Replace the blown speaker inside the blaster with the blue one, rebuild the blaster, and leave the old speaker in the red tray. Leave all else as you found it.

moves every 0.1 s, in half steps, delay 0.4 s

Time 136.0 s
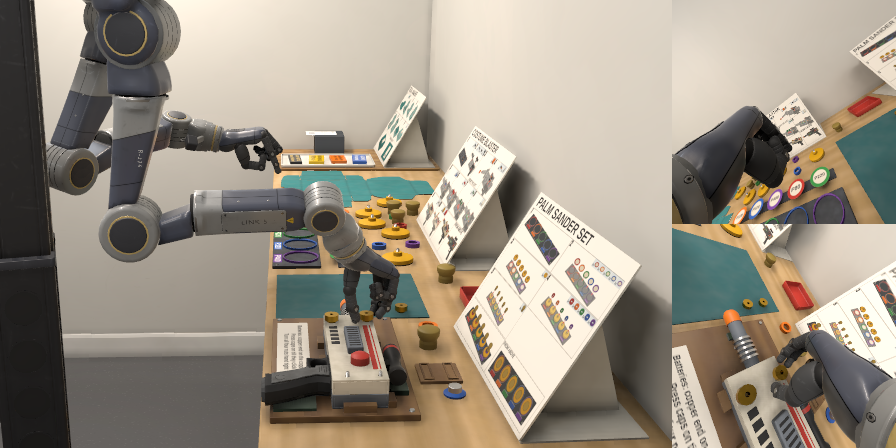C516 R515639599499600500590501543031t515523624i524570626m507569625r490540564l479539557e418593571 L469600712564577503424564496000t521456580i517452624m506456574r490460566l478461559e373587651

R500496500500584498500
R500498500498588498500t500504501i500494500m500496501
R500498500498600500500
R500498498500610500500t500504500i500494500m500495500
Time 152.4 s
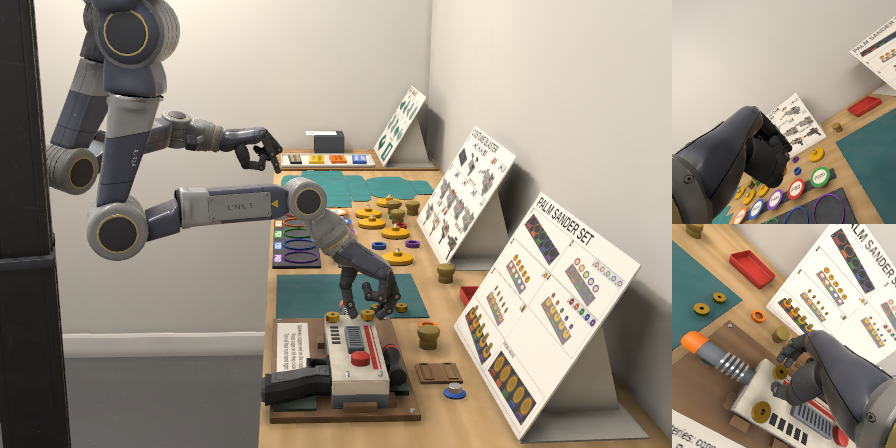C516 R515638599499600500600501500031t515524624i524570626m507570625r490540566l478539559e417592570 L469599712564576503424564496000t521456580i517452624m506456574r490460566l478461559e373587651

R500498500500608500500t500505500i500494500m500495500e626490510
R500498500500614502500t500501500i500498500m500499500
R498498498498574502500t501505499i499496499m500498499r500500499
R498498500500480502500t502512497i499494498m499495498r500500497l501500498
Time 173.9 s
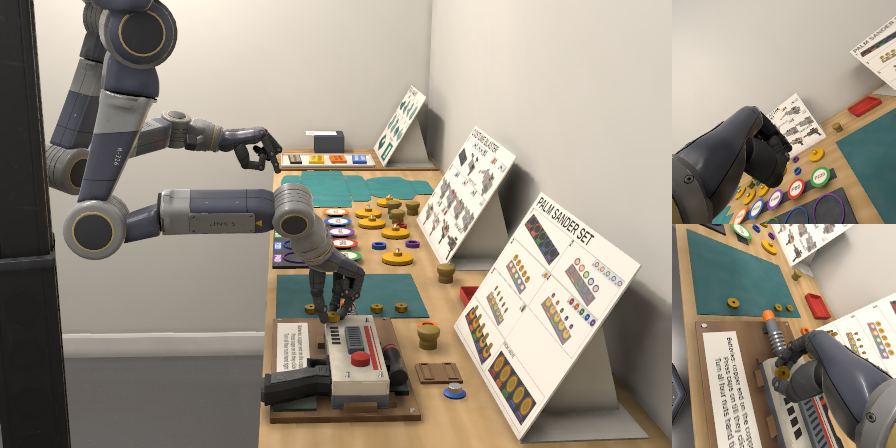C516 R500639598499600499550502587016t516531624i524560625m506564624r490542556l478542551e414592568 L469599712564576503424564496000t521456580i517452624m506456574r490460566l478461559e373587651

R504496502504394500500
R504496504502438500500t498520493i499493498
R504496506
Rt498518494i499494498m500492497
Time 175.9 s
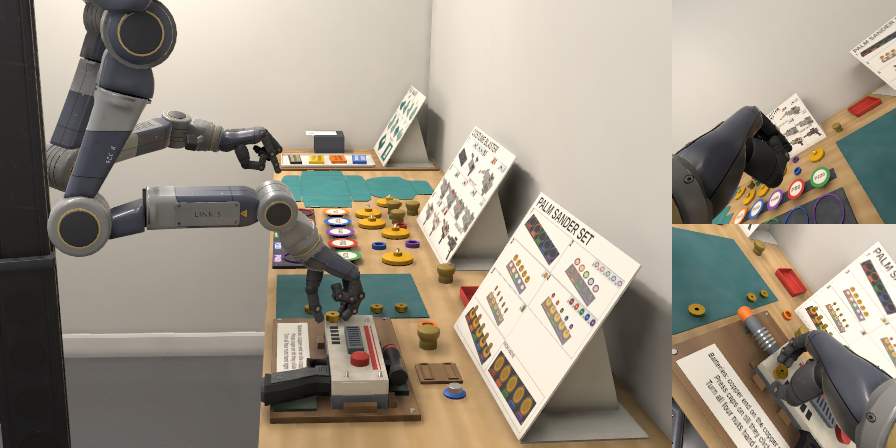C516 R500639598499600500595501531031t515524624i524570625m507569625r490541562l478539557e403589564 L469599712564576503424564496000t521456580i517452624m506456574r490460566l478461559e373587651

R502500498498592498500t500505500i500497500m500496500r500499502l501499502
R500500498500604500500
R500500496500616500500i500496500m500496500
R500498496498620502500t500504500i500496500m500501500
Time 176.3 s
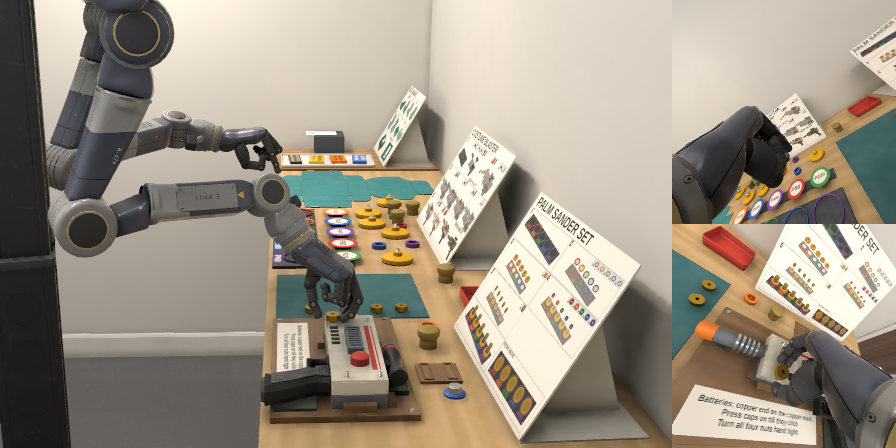C516 R500638598499600500595501470031t515524624i524570625m507569625r490541565l478540558e407590566 L469599712564576503424564496000t521456580i517452624m506456574r490460566l478461559e373587651

R500498498498590502500t500503500m500501500
R500498500500500502500t500499500i500496500
R496500500502418504500t500503499i500501500m500498500l500501499
R492498498500386502500t501509497i499498499m500495498r500501498l500501498
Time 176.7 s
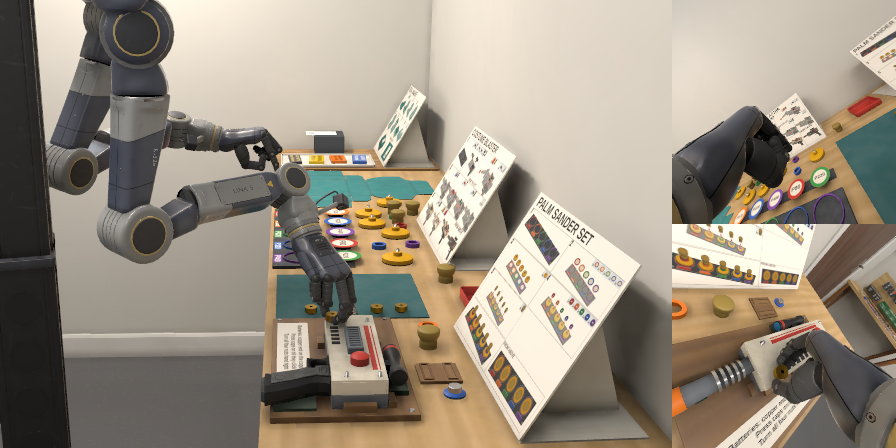C516 R501639598501600500542500409022t515529624i524566625m507566625r490540566l479539560e431593569 L469599712564576503424564496000t521456580i517452624m506456574r490460566l478461559e373587651

R492496496500384500500t501517495i499495498m499491497r500500497l500500497
R496498498500394500500t501518494i499492498m499490497l501500497
R502500498500406498500t500516495r500500497e432482486
R502498498500412498500r500500497l501501497
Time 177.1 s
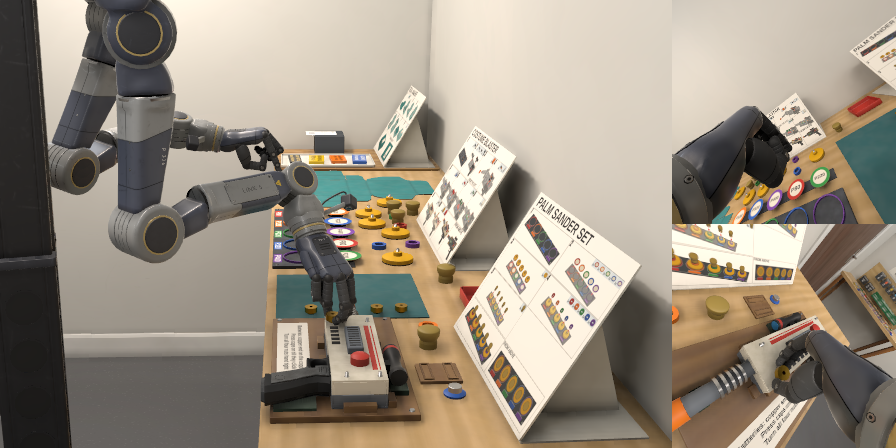C516 R501639598499600500571501430019t516531624i523564625m507566625r490540566l479539559e420593568 L469599712564576503424564496000t521456580i517452624m506456574r490460566l478461559e372586650

R502498498500416498500t499516495r500500497
R500498496502420498500r500500497l500500498
R500498496500422498500r500500497l500500498
R500500498500422500500
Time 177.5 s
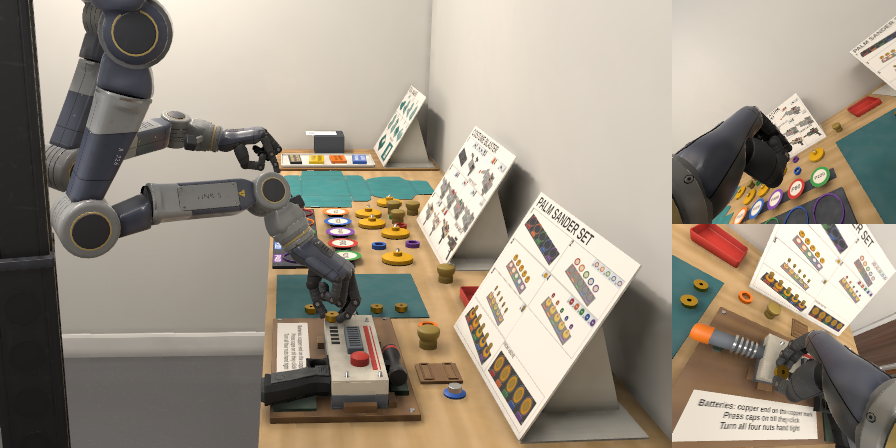C516 R500638598499600500600501496016t517533623i523562625m506564625r490540562l479539556e404589565 L469600712564576503424564496000t521456580i517452624m506456574r490460566l478461559e373587651

R502500498500420500500
R502498500502414500500t498516494r500501498l500501498
R502498500502402500500
R502500500502392500500
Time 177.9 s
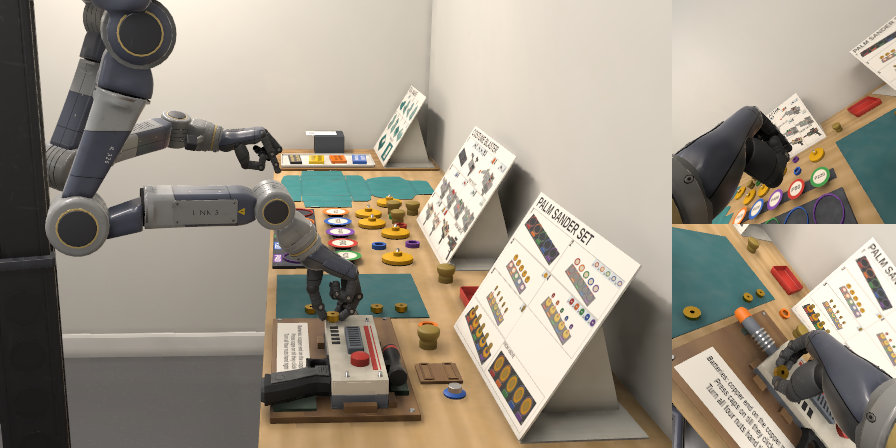C516 R500638598499600499581501559015t517533624i523562625m506564625r491540559l479540553e405589564 L468599712564576503424565496000t521456580i517452624m506456574r490460566l478461559e373587651

R502498502500386502500r499501499l500501499
R502498504500382502500t498510497i499496499m500496498
R502498504500380502500t500502500i500499500m500499500r500500501l500500501
R500498502500416502500t500499500i500502500m500502500r501499501l500499501
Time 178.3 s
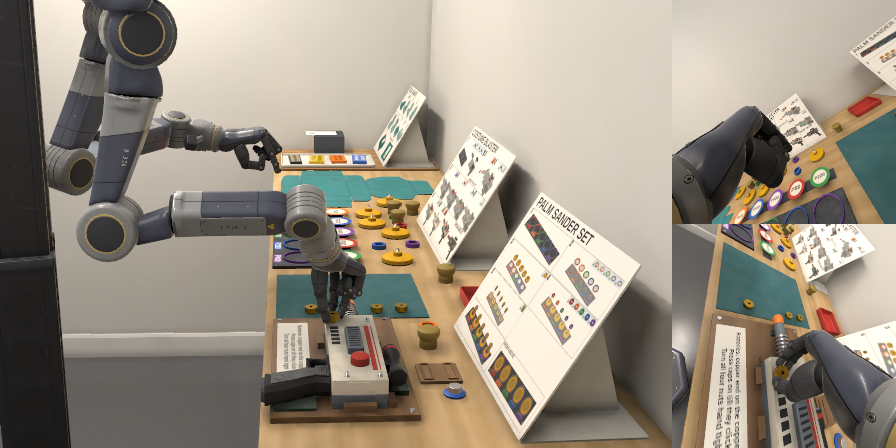C516 R500638597500600500519500598016t517532624i523562625m506564625r491541557l479541551e420593571 L469599712564576503424564496000t521456580i517452624m506456574r490460566l478461559e373587651

R500498502500508502500t499498500i500503500m500503500
R498498502500584502500t498497500i500504500m500505500
R494498498500614500500i500504500
R494498496500618500500t499499499
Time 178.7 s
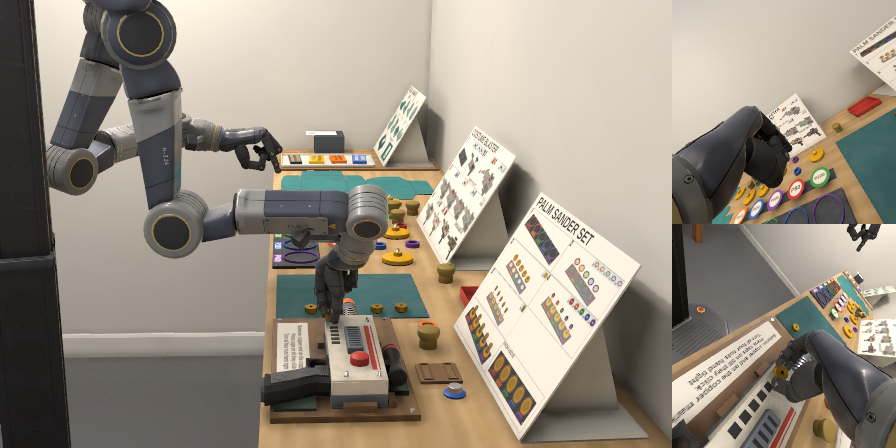C516 R501638598501600500455500589019t519530624i524563625m506564625r491541557l478541552e442592577 L469600712564577503424564496000t521456580i517452624m506456574r490460566l478461559e373587651

R496500498500618500500t500499499i500501500
R498500500500610500500t500498500i500501500m500501500r500500502l501500501
R498500500500596500500t499498500r499500504l501498503e424480474
R498500502500586500500t499498501i500502501r499499504l500499505
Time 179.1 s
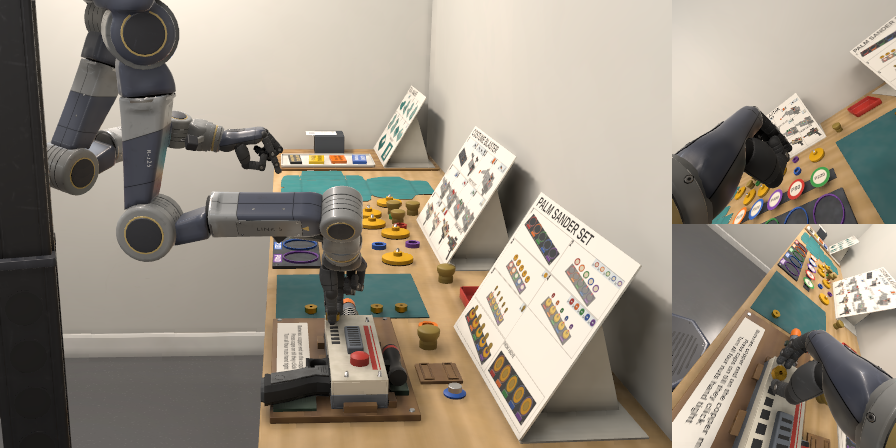C516 R501638598500600499525501597026t517527624i523567625m506568625r491540557l478541552e422593571 L469599712564576503424564496000t521456580i517452624m506456574r490460566l478461559e372587650

R498500502500580498500r499501504
R498500502500578498500i500501500r500500504l500500502
R498500500500578500500l500500502
R498498500500580500500r500500502
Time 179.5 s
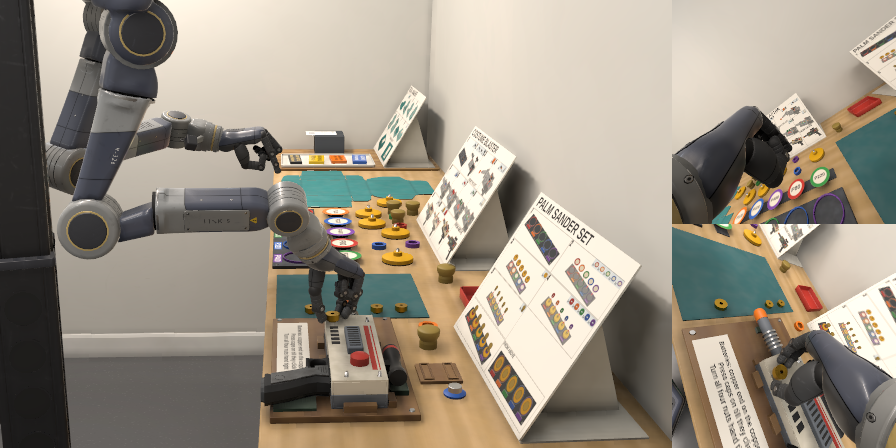C516 R500638598499600500588501547030t516525624i523569625m506569625r490540561l479539555e405589565 L469600712564576503424564496000t521456580i517452624m506456574r490460566l478461559e373587651

R500498500498584500500m501501500r500500502l500500502
R500500498498588498500
R502500498500596498500t499505500i500496500m500496500l501500502
R500500498500608500500
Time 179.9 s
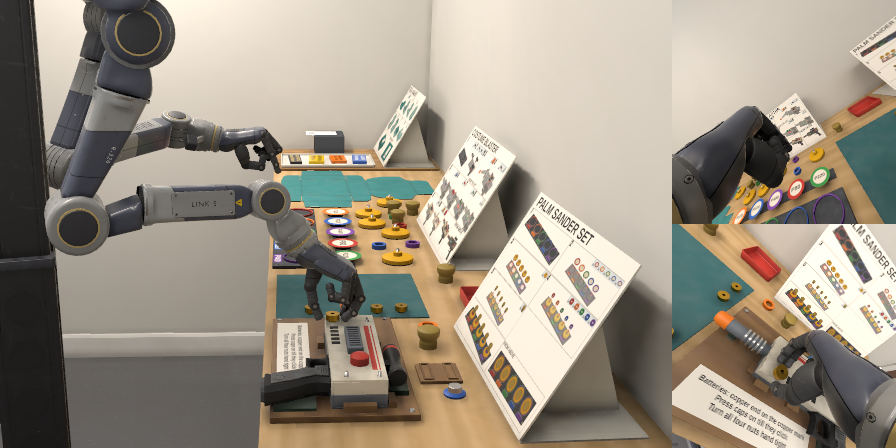C516 R500638598499600500599501490030t516524625i523569625m506569625r490540565l478539558e403589565 L469599712564576503424564496000t521456580i517452624m506456574r490460566l478461559e373587651

R500500498500618502500t500505500
R500498498498620502500t500504500i500496500m500496500
R500496498498566502500t500501499i500501500m500501500
R498498498500470502500t501506498i500499499m500499499r500500499l500500499
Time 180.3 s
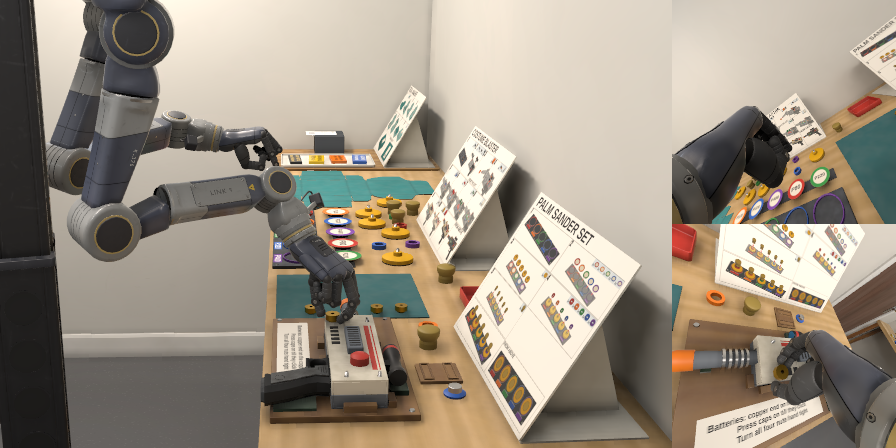C516 R500638598501600501565500424023t515528625i523566625m506566625r490540566l479539560e419593567 L469599712564576503424564496000t521456580i517452624m506456574r490460566l478461559e373587651

R494500498500404504500t501512496i499496499m500495498r500500497l500500497
R492498498500384502500t502519494i499492498m500492497
R494498496500388500500m500492497r500500497
R498498496500398498500t499516495i499494498m500491497r500500497l501501497e410480490
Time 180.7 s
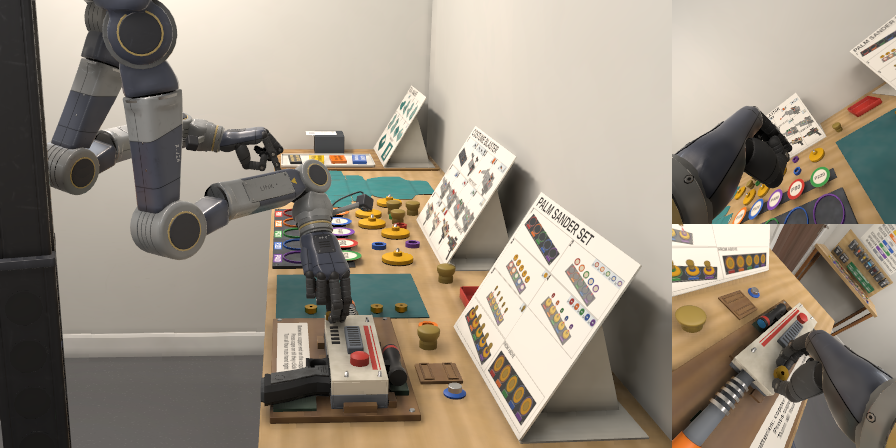C516 R501638598500600500551500414020t516531624i523565625m506565624r490540566l479539559e431593569 L469600713564577503424564496000t521456580i517452624m506456574r490460566l478461559e372587651

R500498498500408498500i499493498m500490497r500500497
R502498496500414498500r500500497
R502498496500418498500r500500497l500500498
R500498496500420498500
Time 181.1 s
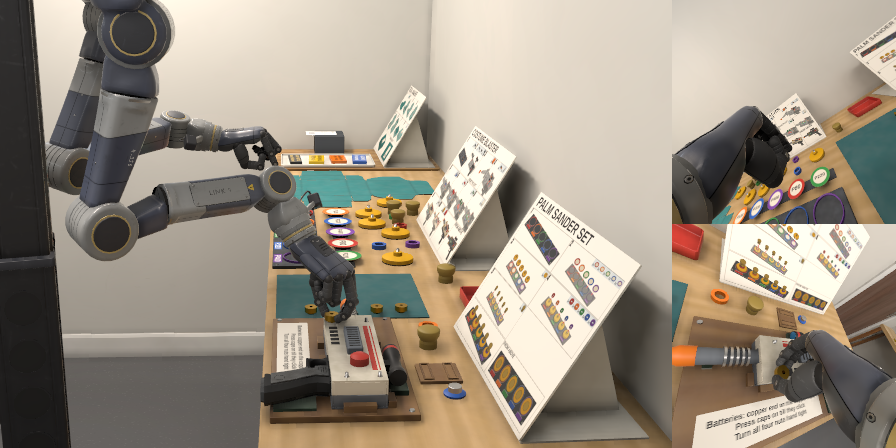C516 R500638598499600500595501469015t518534623i523563624m506565624r490540562l479539557e407590566 L468599712564576503424565496000t521456580i517452624m506456574r490460566l478461559e373587651

R500498496500420500500t498516494i499495498r500501497l500500498
R502498496502420500500
R502498498502420500500
R504498498502410500500t497516494r499501499l500501499
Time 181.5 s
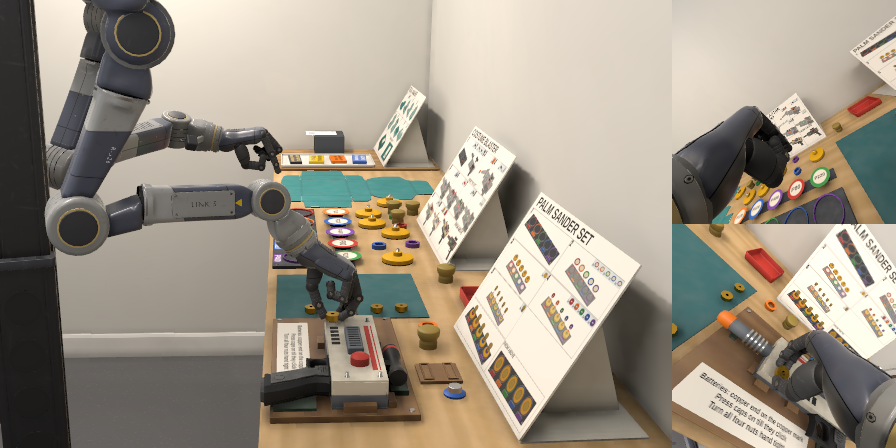C516 R500638598499600499595501530015t518533624i523562624m506564625r491540559l479540554e402589565 L469600713564576503424564496000t521456580i517452624m506456574r490460566l478461559e373587651

R504498498502398500500
R504498500502390500500
R504498502502384500500r500501499l500501499
R504498502502380500500
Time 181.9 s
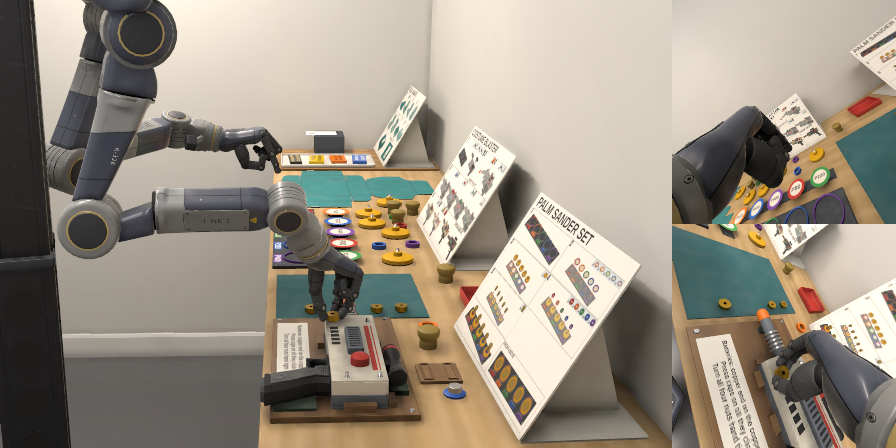C516 R500638598499600499560502580015t518533624i523562624m506564625r490541557l479540552e412592567 L468599712564576503424565496000t521456580i517452624m506456574r490460566l478461559e373587651

R504496504502380502500
R504496504502410502500
R504496504502458502500
hold
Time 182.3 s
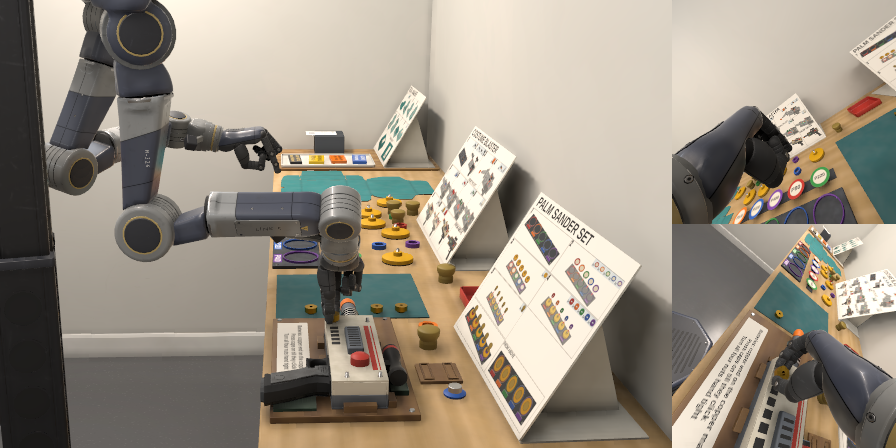C516 R500638597501600499479501598015t518532624i523561624m506563625r490542556l478542551e434593575 L469599712564576503424564496000t521456580i517452624m506456574r490460566l478461559e373587651

hold
R502496506500508498500t496516495i500495499m500492496r500501500
R502498506500550498500t498508498i500498500m500496499
R502498506502594498500t501500500i499500500m499500500r500499500
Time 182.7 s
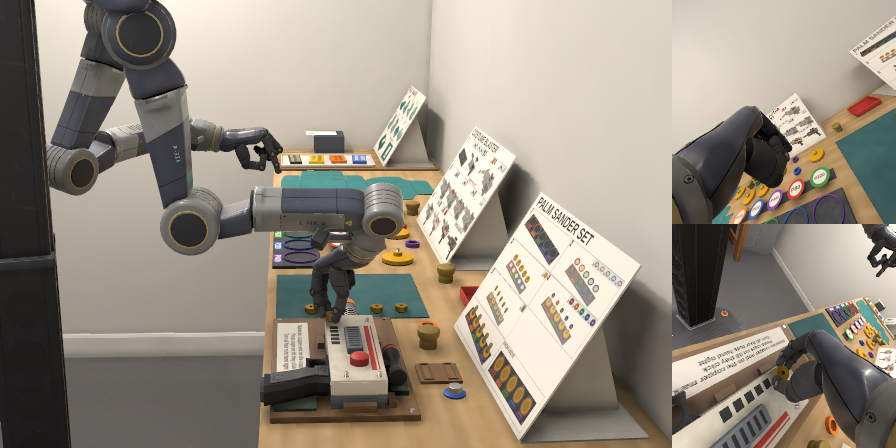C516 R500638597499600499442500581015t518533623i523562624m506564625r490542556l478542551e445591577 L469599712564576503424564496000t521456580i517452624m506456574r490460566l478461559e373587651

R502498504502616498500t501498500i499502500m500501500r500499500
R500498502502620500500t501497500i500503500m500503500
R498498500502616500500t500497500i500504500m500504500
R498498500500612498500
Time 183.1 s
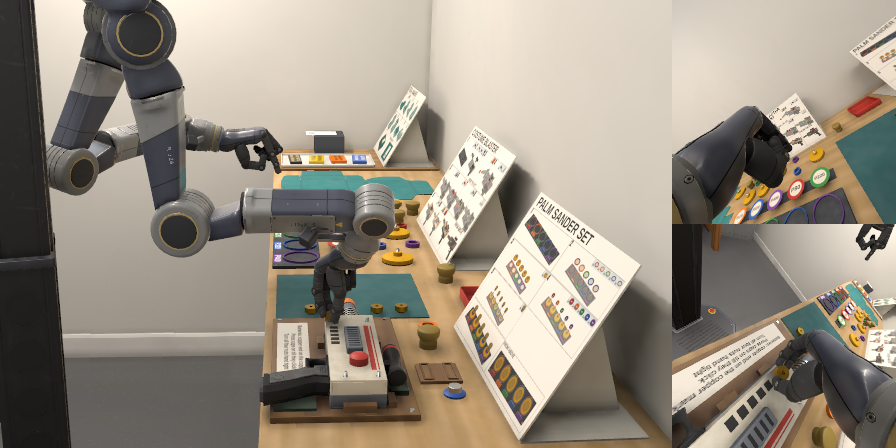C516 R500638597500600499474501597017t517532624i524562624m507564625r490543556l478542551e436593575 L469599712564577503424564496000t521456580i517452624m506456574r490460566l478461559e373587651

R498498500500600498500i500501500m500502500
R498498502500588498500t499498500m500501500r500500503l500499501e438482480
R498500502500582498500t498497500i500501500m500501500r500499504l501498505
R498500502500580498500i500502501r500499508l500499504
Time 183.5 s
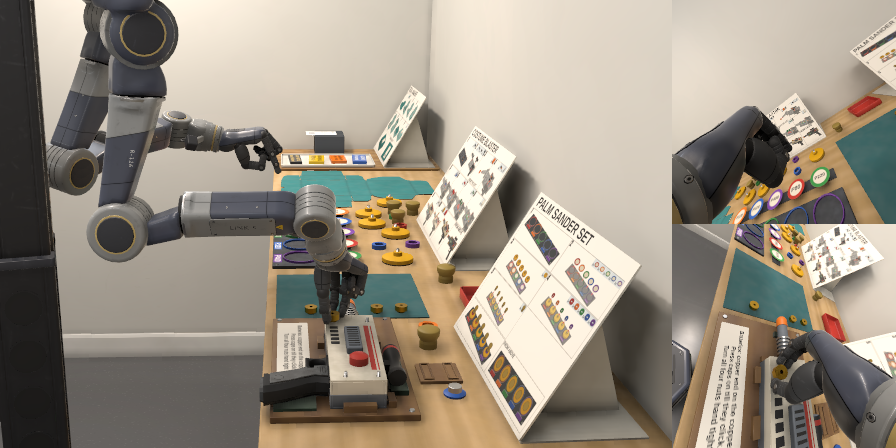C516 R501638598499600499565502576025t517527624i523567625m506568625r490542556l478542551e413592567 L469599712564576503424564496000t521456580i517452624m506456574r490460566l478461559e373587651

R498500502500578498500r500499506l501498504
R498498500500578500500i500502500l501498503
R498500498500582500500t499499500i500501500r500500502l501498503
R500500498500588498500r500500502l500500502
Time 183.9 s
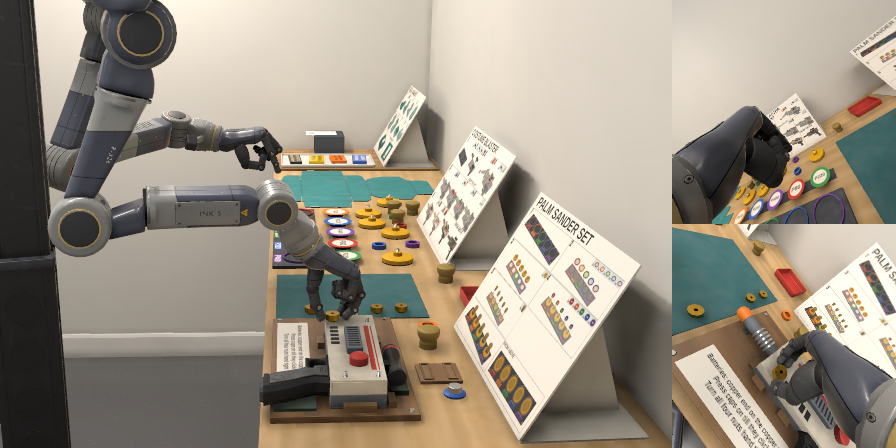C516 R500638598499600499595501531028t516525624i523568625m506569625r490541560l479540555e403589564 L469599712564576503424564496000t521456580i517452624m506456574r490460566l478461559e373587651

R502498498500594498500t499504500i500496500m500495500l500501502
R502498498500604500500
R500500498500614502500i500496500
R500500498498618502500t500503500i500496500m500496500
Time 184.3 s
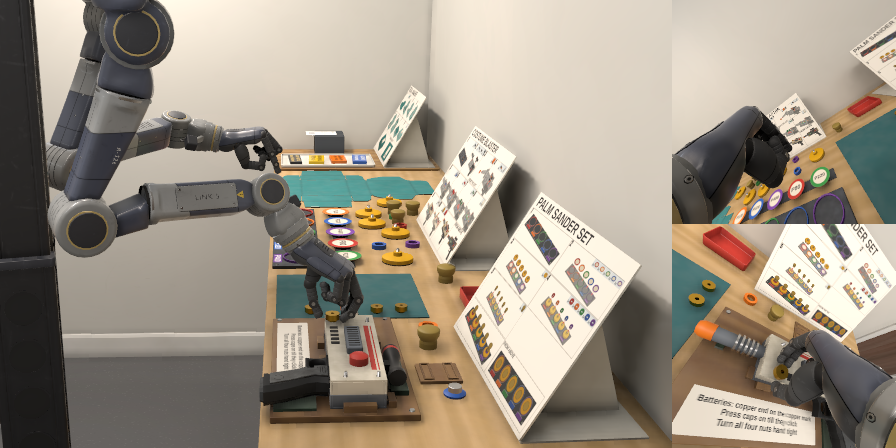C516 R500638598500600500592500462030t515524624i523570625m506569625r490540565l479539558e407590566 L469599712564576503424564496000t521456580i517452624m506456574r490460566l478461559e373587651

R500498498498590502500t500503500m501500500
R498498498500502502500t501500500i501500500m500499500
R496500498500420504500t502508498i500498499m500496498r500500499l500500499
R492500498500386502500t502515496i499494498m499492497r500500497l500500497
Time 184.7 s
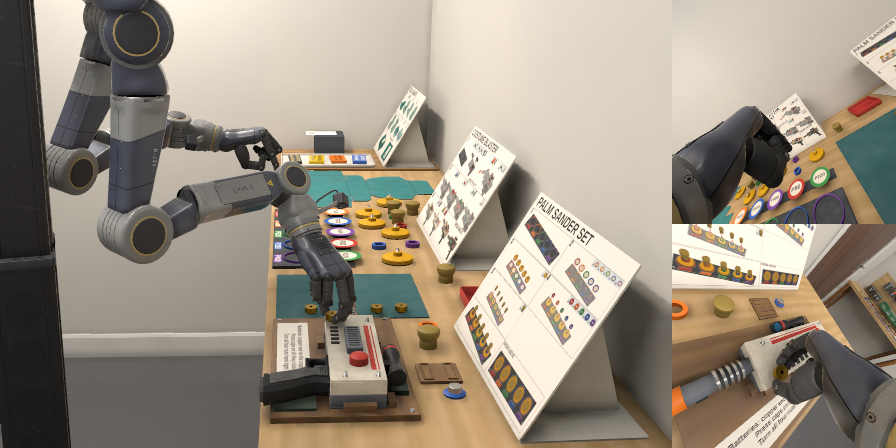C516 R501638598501600500535499406021t514528624i523564625m506564625r490540566l479539559e431593569 L469600712564577503424564496000t521456580i517452624m506456574r490460566l478461559e373587651

R494498498500384500500t501519494i499492498m499491496
R498498498500394500500t499516495m500491496r500500497
R500498498500406500500t498516495i499492498m500489496r500500497l501501498e432480488
R500498498500412498500l501501498
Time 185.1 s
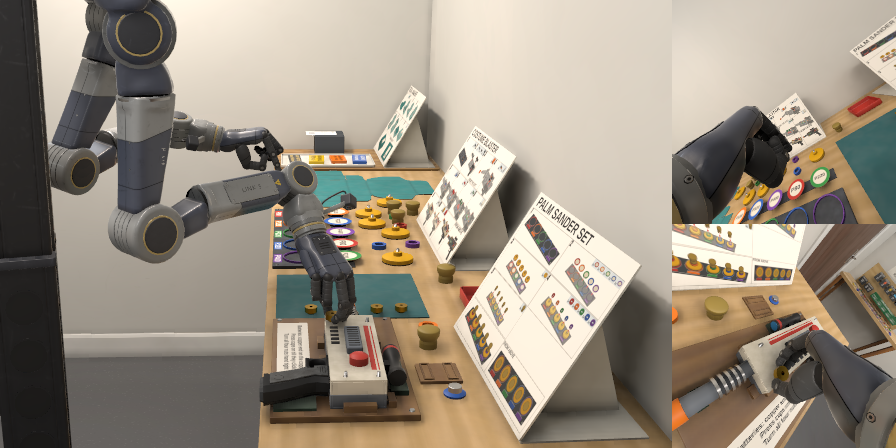C516 R501638598499600500571501430017t517531624i524562625m506564625r490540565l479539558e420593568 L469599712564576503424564496000t521456580i517452624m506456574r490460566l478461559e372587650

R500498498500416498500r500500497l501501498
R500498496502420498500t497517494r500500497l500500498
R500498496502422500500
R500498496500422500500r500501497l500500498
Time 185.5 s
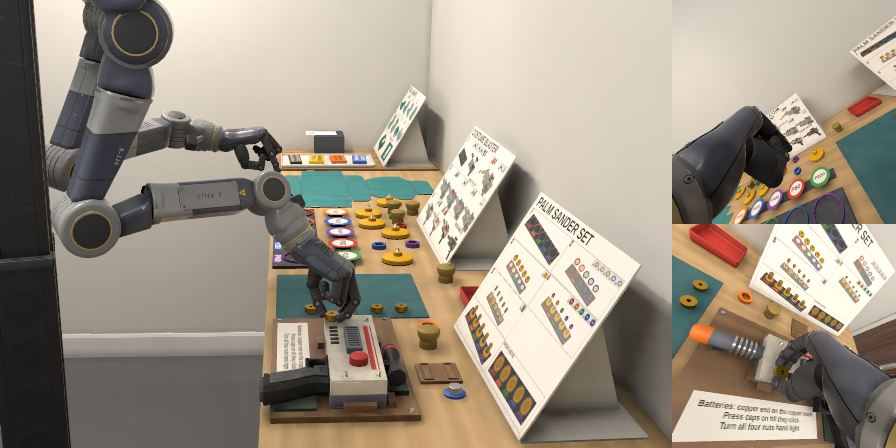C516 R500638598499600500600501496016t517532624i524561625m506563625r490540561l479540555e403589565 L469600712564577503424564496000t521456580i517452624m506456574r490460566l478461559e373587651

R502498498500420500500
R502498498502414500500
R500498500502402500500t497517494r499501499l500501499
R500498500502392500500
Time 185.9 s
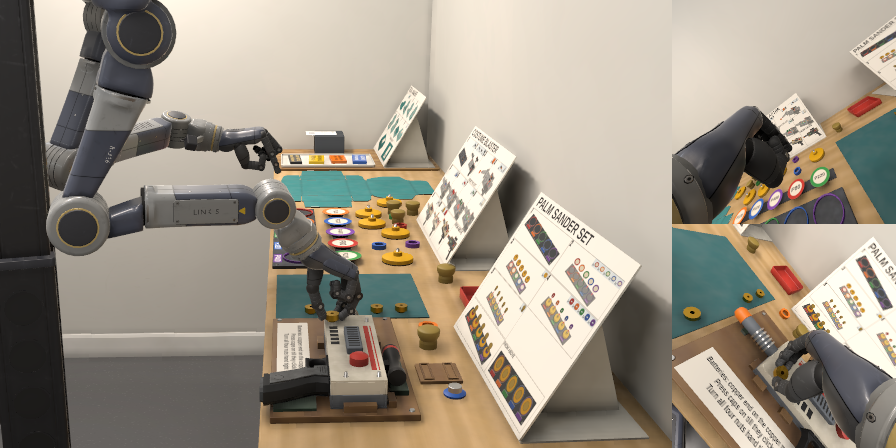C516 R500638598499600499585501553016t517532624i524561625m506563625r491540558l479540553e405589565 L469599712564576503424564496000t521456580i517452624m506456574r490460566l478461559e373587651

R502498500502386502500
R502498502502382502500t498510497i499497499m500494498
R502498502500380502500t500502500i500499500m500499500
R500496502500418502500t500499500i500501500m500502500r501500500
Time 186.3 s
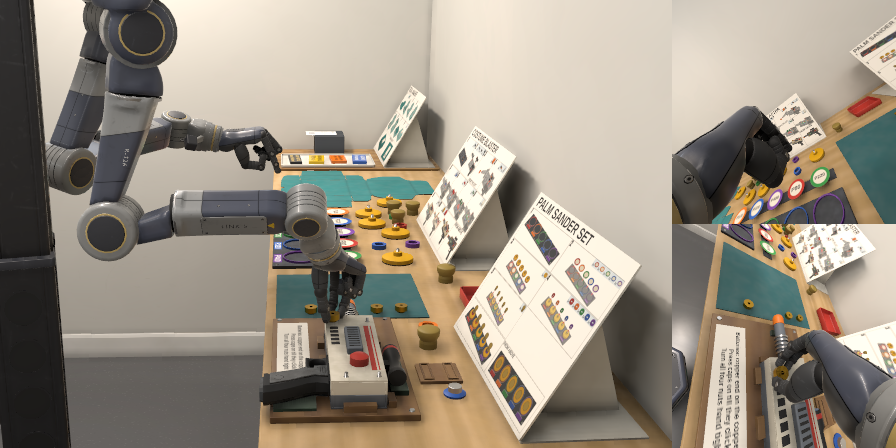C516 R500638598500600499529501596016t516531624i524561625m506563625r490542557l479541551e420593571 L469599712564576503424564496000t521456580i517452624m506456574r490460566l478461559e373587651

R500496502500510502500t499498500i500503500m500503500
R498498502500586502500t499497500i500504500m500505500
R496498500500614500500t499496500i500505500m500505500r500499502l500499501
R494498498500618500500t499496500i500505500m500504500r500498503l501498503
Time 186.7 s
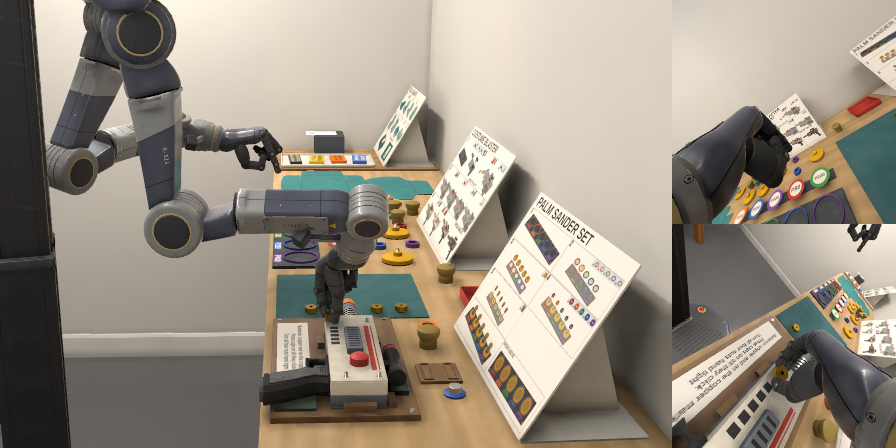C516 R501638598500600500455500589019t518529624i524562625m506563625r490542557l479541551e442592577 L469600712564577503424564496000t521456580i517452624m506456574r490460566l478461559e373586651

R496498498500616500500i500504500r499499506l500498505
R498498500500610498500t499499500
R500500500500596498500r499500503e422482472
R498500502502586498500r500500502l500500502
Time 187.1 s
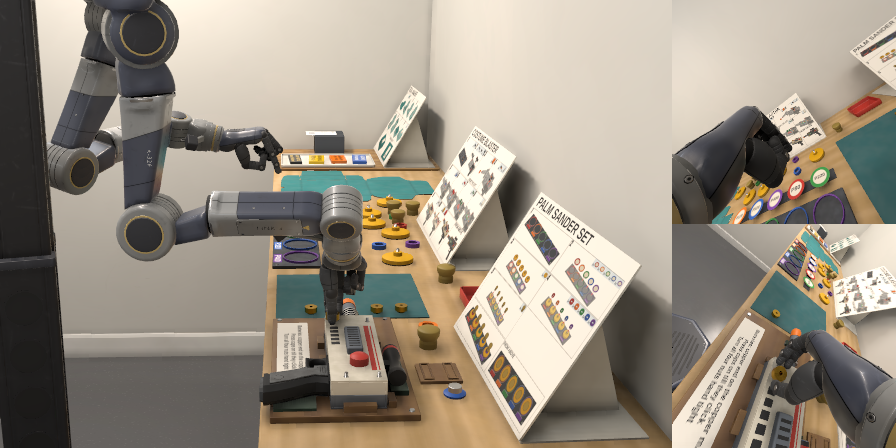C516 R501638598499600499525501597028t516525624i524567625m506569625r491541558l479540552e422593571 L469599712564576503424564496000t521456580i517452624m506456574r490460566l478461559e372586650

R498500502500580498500r500500502
R498498502500578498500r500500502l501500502
R498498500500580500500r500500502
R498500500500580500500r500500502l500500502
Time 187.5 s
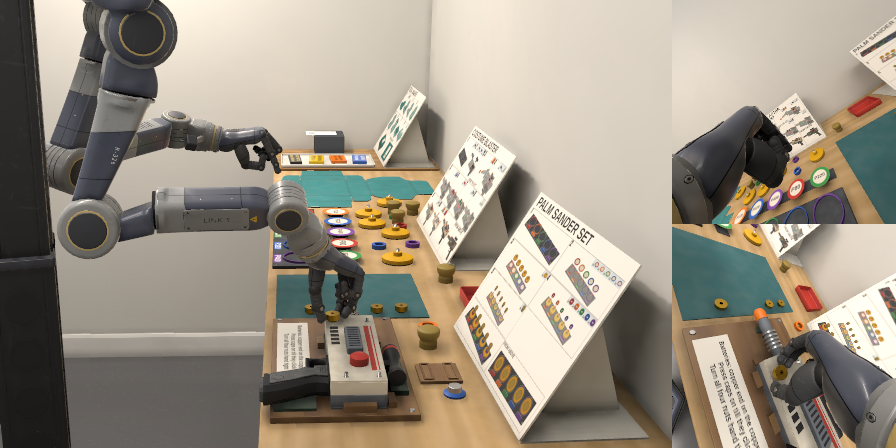C516 R500638598499600500588501547031t515524624i524569625m506569625r490540563l478539557e405590565 L469600712564577503424564496000t521456580i517452624m506456574r490460566l478461559e373587651

R500500500500584500500l500500501
R502500500500588498500
R502498498498596498500t500505500i500496500m500495500
R500500498500608500500
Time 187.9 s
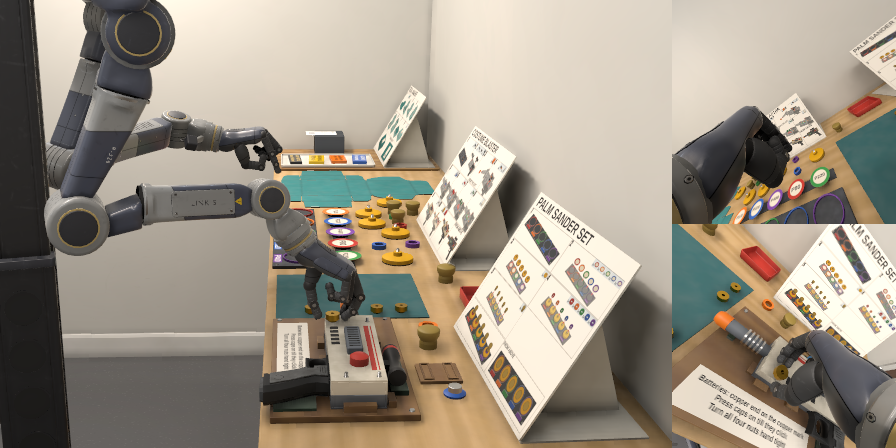C516 R500638598499600500600501497031t515524624i524569625m506569625r490540565l479539559e403589565 L469599712564576503424564496000t521456580i517452624m506456574r490460566l478461559e373587651

R500500498500616502500t500505500
R500500498500620502500t500505500i500496500m500501500
R498498498498566502500t500501500i500501501m500499500
R496498498498470504500t500505499i500499500m500497499r500500499l500500499
